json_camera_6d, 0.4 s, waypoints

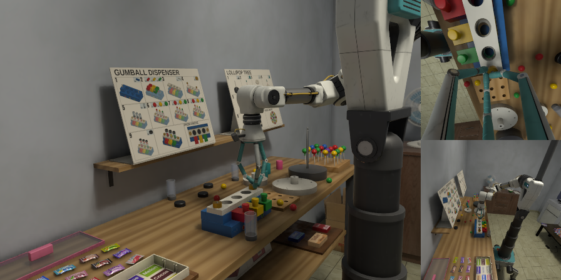R 145 147 1177, 4 99 16, -19 -15 97, 10, tips 0 -15 200, -5 4 193, -11 -7 196. Base. Camera 1235, -4 -99 -16
{"arm": {"position": [0.145, 0.147, 1.177], "rotation": [-0.981, 0.071, -0.182, -0.191, -0.147, 0.971], "gripper": 0.010, "thumb": [0.000, -0.015, 0.200], "index": [-0.005, 0.004, 0.193], "middle": [-0.011, -0.007, 0.196]}, "base": [0.000, 0.000, 0.000]}

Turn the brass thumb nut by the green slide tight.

{"arm": {"position": [0.143, 0.127, 1.173], "rotation": [-0.978, 0.072, -0.195, -0.204, -0.148, 0.968], "gripper": 0.011, "thumb": [0.000, -0.013, 0.199], "index": [0.011, 0.006, 0.199], "middle": [-0.010, 0.007, 0.199]}, "base": [0.000, 0.000, 0.000]}
